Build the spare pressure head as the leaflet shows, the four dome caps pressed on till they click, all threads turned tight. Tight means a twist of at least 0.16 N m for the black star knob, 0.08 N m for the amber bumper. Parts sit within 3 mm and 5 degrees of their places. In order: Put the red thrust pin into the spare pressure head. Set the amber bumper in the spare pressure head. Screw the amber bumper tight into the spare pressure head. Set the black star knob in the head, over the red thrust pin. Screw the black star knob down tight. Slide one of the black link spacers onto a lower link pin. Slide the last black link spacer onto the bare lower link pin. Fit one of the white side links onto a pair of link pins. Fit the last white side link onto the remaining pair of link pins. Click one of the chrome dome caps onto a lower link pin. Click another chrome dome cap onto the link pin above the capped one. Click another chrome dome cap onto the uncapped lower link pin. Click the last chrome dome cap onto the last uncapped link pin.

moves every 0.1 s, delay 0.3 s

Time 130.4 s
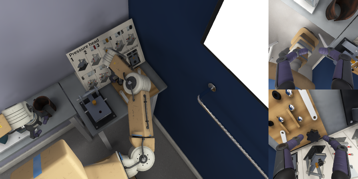C565 R480795405500600500400500492056t500464646i500536647e503708357 L391760326500600500536500593027t500522630i500479631e357686285

hold
Rt500506500i500494500
Rt500502500i500497500
Rt500510498i500484497
Rt500505500i500495500
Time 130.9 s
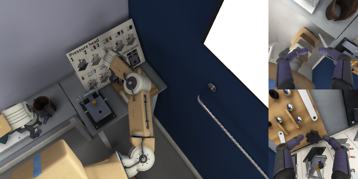C565 R480796405500600500400500492056t500464646i500536647e504710357 L391760326500600500536500593027t500522630i500479631e357686285

Ri500496501
Rt500505500i500492499
Rt500514496i500477492
Rt500522492i500466485
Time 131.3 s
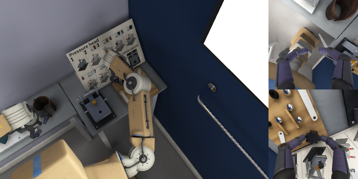C565 R480796405500600500400500492040t500471645i500527646e504710357 L391760326500600500536500593027t500522630i500479631e357686285

R500497498t500520493i500470488
R500491498t500521493
R499484497t500519494i500472490
R496477493501497500500i500473490
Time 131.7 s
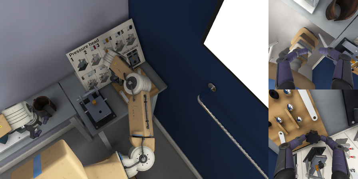C565 R480796405500600500400500492037t500472646i500525646e504710357 L391760326500600500536500593027t500522630i500479631e357686285

R492472486500491500500t500518495i500474491
R487468473500479499500
R483467462500467499500t500517495i500475491
R481470457500460500500i500475492
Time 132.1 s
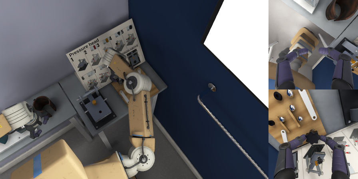C565 R479791405500600500400500490037t500472645i500526646e504706356 L391760326500600500536500593027t500522630i500479631e357686285

R480473455499457500500t500516495i500476492
R480476454499457500500
R480478453499457500500t500515495i500477492
R479482452499458500500
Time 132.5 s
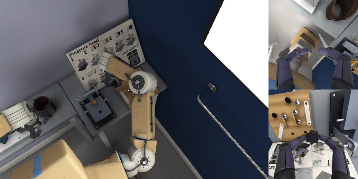C565 R473778392500600501413501450037t500472646i500526646e510695352 L391760326500600500536500593027t500522630i500479631e357686285

R478485451499458500500t500515496i500478493
R477491454499462500500
R477497458499466500500
R481504469499477500500e484496498
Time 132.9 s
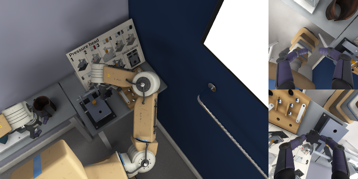C565 R464769373500600501459501409037t500472646i500526646e512686347 L391760326500600500536500593027t500522630i500479631e357686285

R487507481499489500500
R494505491499496500500
hold
hold
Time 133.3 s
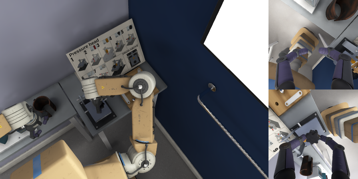C565 R455768357500600501505501400037t500472646i500526646e507683345 L390760326500600500536500593027t500522630i500479631e357686285

hold
hold
hold
hold
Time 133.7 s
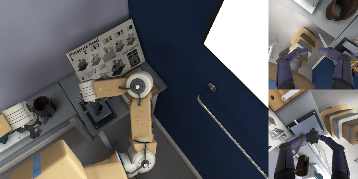C565 R454770355500600500508500400037t500472646i500526646e506683345 L391760326500600500536500593027t500522630i500479631e357686285

hold
R500499499
hold
R500498499t500514496i500479494
hold
R500499499
R500502498
R500504498t500513496i500480493
R500505498i500481494
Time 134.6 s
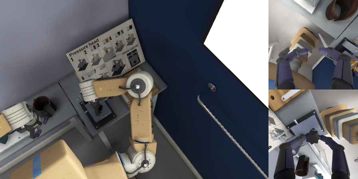C565 R454770355500600500508500400037t500472646i500526646e506683345 L390760326500600500536500593027t500522630i500479631e357686285

R500504498
R500504498
R500504498
R500504499
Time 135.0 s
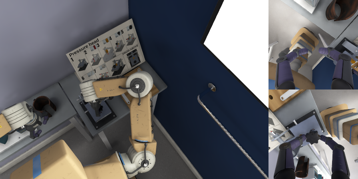C565 R454772355500600500508500400037t500472646i500526646e506684346 L390760326500600500536500593027t500522630i500479631e357686285

R500504499
R500504499
hold
R500498499
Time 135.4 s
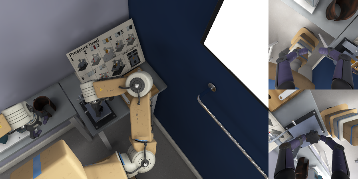C565 R454775355500600500508500400037t500472646i500526646e505685347 L390760326500600500536500593027t500522630i500479631e357686285

hold
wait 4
R500499499500523500500i500479493
R500499499500546500500
R500499499501556500500
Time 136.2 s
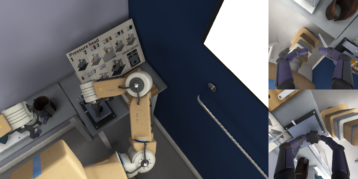C565 R454775355500600500508500400037t500473645i500526646e505686347 L390760326500600500536500593027t500522630i500479631e357686285

R500499499501558500500e498505503
R500499499500558500500
R500499499500557500500e496498499
R500499499500557500500
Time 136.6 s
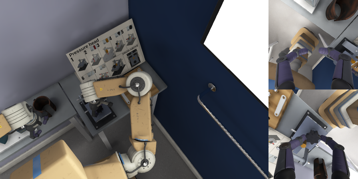C565 R454775355499600500458500409037t500473645i500526646e505688348 L390760326500600500536500593027t500522630i500479631e357686285

R500498499500556500500e497502501
R500499500500558500500e497499499
R500499500500557500500
R500498499500558500500e498502501
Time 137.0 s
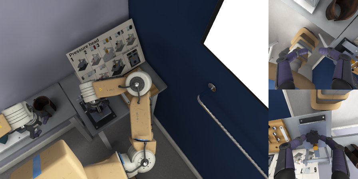C565 R453775355500600501404500470037t500473645i500526646e505688349 L390760326500600500536500593027t500522630i500479631e357686285

R500499499500554500500
R500499499500543500500
R500498499500529500500
R500498499500515500500
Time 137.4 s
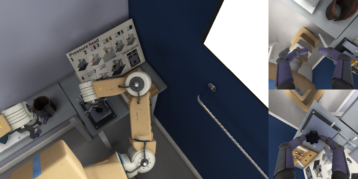C565 R453775355500600500414500551037t500472646i500526646e505689349 L390760326500600500536500593027t500522630i500479631e357686285

hold
hold
Rt500511497i500484495
R500499499500498500500t500504499i500494499
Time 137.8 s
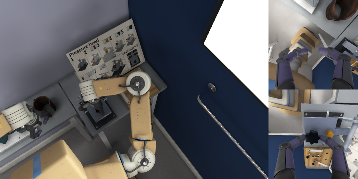C565 R454775355500600500446501584037t500472646i500526646e505690350 L391760326500600500536500593027t500522630i500479631e357686285

Rt500499500i500501500
R500499499500498500500t500497500i500503500
R500499499501495500500t500496500i500505500
R500499498501489500500t500495500i500507500
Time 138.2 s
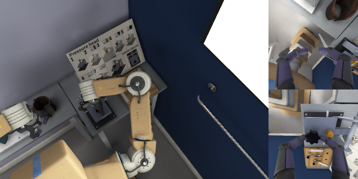C565 R454775355500600500445500584038t500472646i500526646e505690350 L390760326500600500536500593027t500522630i500479631e357686285

R500498498500471500500t500497500i500505500e497495497
R500498498500452500500t500499500
R500498498500442500500
R500499499500440500500e497494496
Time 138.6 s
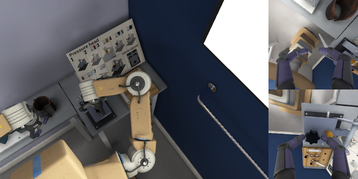C565 R454775355500600501439500579048t500467646i500531646e505690350 L390760326500600500536500593027t500522630i500479631e357686285

R500499499500440500500
R500499498500439500500
R500498498500439500500e497494496
R500498498500439500500
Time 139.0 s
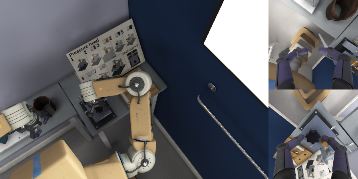C565 R454775355500600500401500514051t500466646i500533646e505687348 L391760326500600500536500593027t500522630i500479631e357686285

R500499499500440500500
R500499499500440500500e497494495
R500499499500440500500
R500498498501439500500
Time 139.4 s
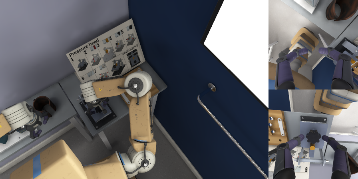C565 R454775355500600500426500432051t500466646i500534646e504684346 L390760326500600500536500593027t500522630i500479631e357686285

R500498498501440500500
R500498499500439500500
R500499499500440500500
R500499499500440500500e500504503
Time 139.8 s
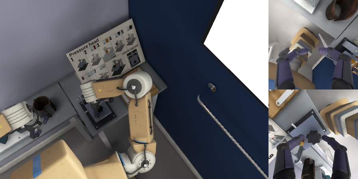C565 R454775355500600500504500400051t500466646i500534646e504682344 L390760326500600500536500593027t500522630i500479631e357686285

R500499498500439500500
R500499498500440500500
R500498499500441500500e498501501
R500498499500440500500
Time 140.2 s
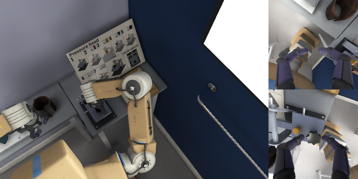C565 R454775355500600500580500440051t500466646i500534646e503681343 L390760326500600500536500593027t500522630i500479631e357686285

R500499499500439500500
R500499498500439500500e498502502
R500498498500439500500
R500499499500439500500
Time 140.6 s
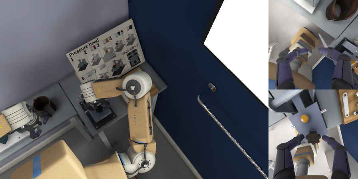C565 R454775355500600499597500522051t500466646i500534646e503681344 L390760326500600500536500593027t500522630i500479631e357686285

R500499499500441500500
R500498498500444500500
R500498498500463500500
hold
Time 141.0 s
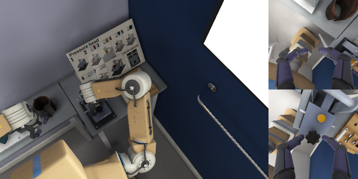C565 R454775355501600500544500590051t500466646i500534646e502680343 L391760326500600500536500593027t500522630i500479631e357686285

hold
hold
R500499499500500500500t500505500i500495500
hold
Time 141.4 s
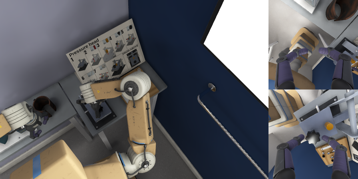C565 R454775355501600500492500600051t500466646i500534646e502679342 L390760326500600500536500593027t500522630i500479631e357686285

Rt500504500i500495500
Rt500499500i500495500
Rt500502500
Rt500511498i500486496
Rt500521494i500473490
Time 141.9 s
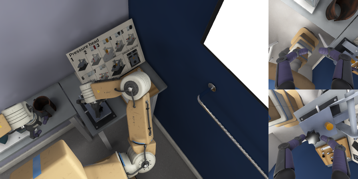C565 R454775355501600500492500600043t500470646i500529646e502679342 L390760326500600500536500593027t500522630i500479631e357686285

Rt500525491i500467485
R500498499500512500500t500522492i500470488
R501498499500534500500t500521493i500472489
R501498499500551500500t500519494i500474490
R501498499500556500500i500476491e501507505
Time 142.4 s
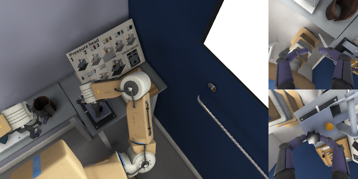C565 R454775355501600500494500600036t500472646i500525646e502679342 L390760326500600500536500593027t500522630i500479631e357686285

R500498499500558500500t500518495i500477492
R500498499500556500500t500517495
R500498499501556500500i500478492
R500498499501557500500t500516495i500478493e500506504
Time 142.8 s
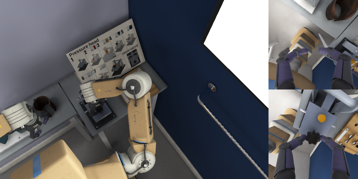C565 R454775355500600499561501579037t500472646i500525646e503681344 L390760326500600500536500593027t500522630i500479631e357686285

R500498499500557500500i500479493
R500499499500557500500
R500499499500557500500t500515496i500479493
R500498499500556500500i500480494e500505503
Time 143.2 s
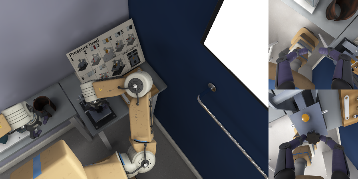C565 R454775355500600500600500508037t500472646i500525646e505684346 L390760326500600500536500593027t500522630i500479631e357686285

R500498499500557500500
R500499499500557499500
R500499499500558500500t500513496i500480494
R500499499500557500500i500481494e499501501
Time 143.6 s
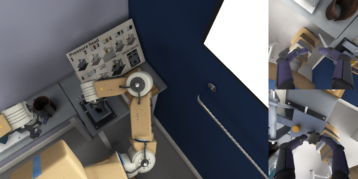C565 R454775355499600500574500433037t500473646i500526646e506687348 L390760326500600500536500593027t500522630i500479631e357686285

R500499499500558500500t500512497e498496498
R500499499500556500500i500482495
R500499499501557500500
R500499499500558499500e496499499
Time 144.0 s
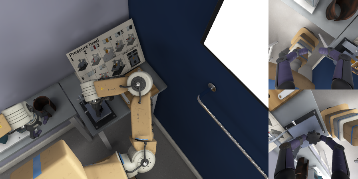C565 R454776355499600500499500400037t500473646i500527646e506689349 L391760326500600500536500593027t500522630i500479631e357686285

R500499499500558499500t500511497
R500499499500556500500e497500500
R500499499501557500500i500482495e498500500
R500499499501558500500i500483495e497497498
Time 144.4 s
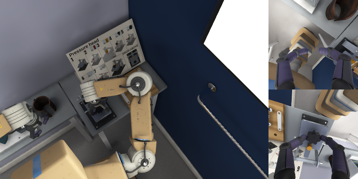C565 R454776355500600500425500433037t500473646i500527647e506689349 L390760326500600500536500593027t500522630i500479631e357686285

R500499499500556500500
R500499499500557500500
R500499500500556500500e497502501
R500499500500555500500e496497498
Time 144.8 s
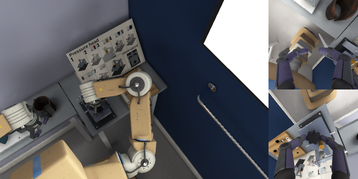C565 R454776355500600501400500510037t500473646i500527647e505688348 L390760326500600500536500593027t500522630i500479631e357686285

R500499499500544500500
R500499499500522500500i500482495
hold
hold
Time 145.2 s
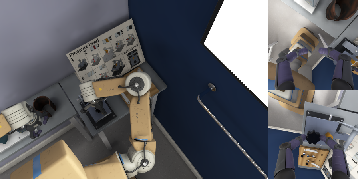C565 R454776355500600500438500578037t500472646i500526646e505689349 L390760326500600500536500593027t500522630i500479631e357686285

hold
R501498499500499500500t500506499i500491498
R501498499500498500500t500499500i500499500
R500499499t500498500i500502500
R500499499500498500500t500496500i500504500
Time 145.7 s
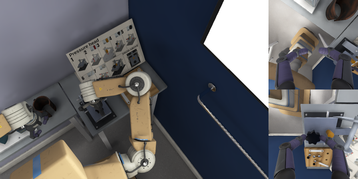C565 R454776355500600500446500584037t500472646i500526646e505689349 L390760326500600500536500593027t500522630i500479631e357686285

R500499499500495500500t500495500i500507500
R500499498500489500500
R500498498501471500500t500499500e497495497
R500498498501452500500i500501500
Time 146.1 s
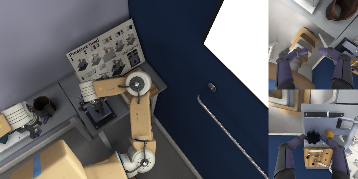C565 R454776355500600500444500583043t500469646i500528647e505689349 L390760326500600500536500593027t500522630i500479631e357686285

R500498498500442500500
R500499499500440500500e497494496
R500499499500439500500
R500499498500440500500
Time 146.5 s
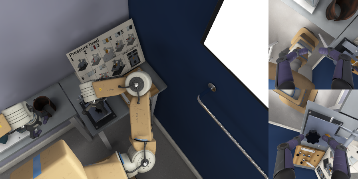C565 R454776355500600501416500554051t500466646i500533647e505687348 L390760326500600500536500593027t500522630i500479631e357686285

R500498498500439500500e497494495
R500498499500441500500
R500499499500441500500
R500499499500440500500e496494495
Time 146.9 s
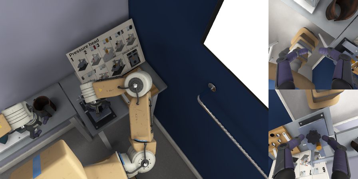C565 R454776355500600501405500470051t500466646i500533647e505685346 L390760326500600500536500593027t500522630i500479631e357686285

R500499498500440500500
R500498498500439500500e498500500
R500498499500439500500
R500499499500440500500e499502502
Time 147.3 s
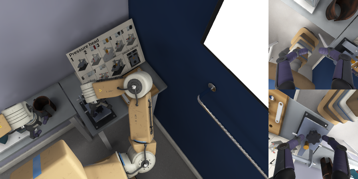C565 R454776355499600500461500408051t500466646i500533647e504682344 L390760326500600500536500593027t500522630i500479631e357686285

R500499499501440500500
R500499499500439501500
R500498499500439500500e499503502
R500498498500440500500
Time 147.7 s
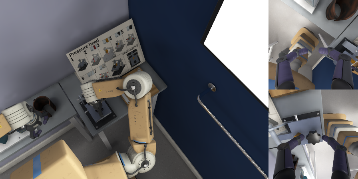C565 R454776355500600499546500411051t500466646i500533647e504681344 L390760326500600500536500593027t500522630i500479631e357686285

R500499498500441500500
R500499499500440500500e498501501
R500498499500439500500
R499498499500439501500
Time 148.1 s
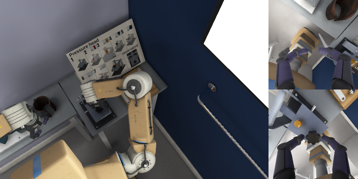C565 R454776355500600499598500480051t500466646i500533647e504682344 L390760326500600500536500593027t500522630i500479631e357686285

R499499499500439501500e498503502
R500499498500439500500
R500499499500440500500
R500498499500444500500
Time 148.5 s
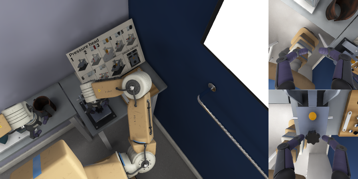C565 R454776355500600499579500562051t500466646i500533647e503681343 L390760326500600500536500593027t500522630i500479631e357686285

R500498498500464500500
R500498498500486500500
hold
R500499499
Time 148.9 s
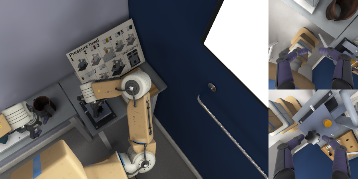C565 R454776355501600499504500600051t500466646i500533647e502680343 L390760326500600500536500593027t500522630i500479631e357686285

Rt500505500i500495500
hold
Rt500506500i500495500
Rt500505500i500495500
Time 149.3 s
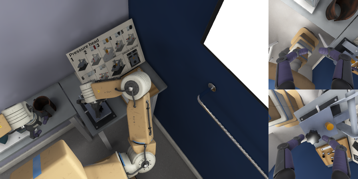C565 R454776355501600499492501600051t500466646i500533647e502680342 L390760326500600500536500593027t500522630i500479631e357686285

Rt500506498i500491498
Rt500513496i500482494
R500499499500504500500t500515495i500478493
R500498499501523500500i500480494
R500498499501544500500t500515496i500480494
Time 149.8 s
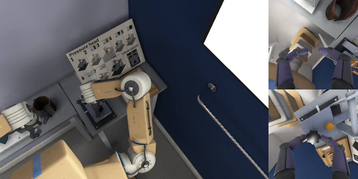C565 R454776355501600499492501600039t500472646i500528647e502680342 L390760326500600500536500593027t500522630i500479631e357686285

R500498499500555500500
R500498499500557500500i500479493
R500498499500558500500i500480494e501505504
R500498499501557500500t500514496i500482494
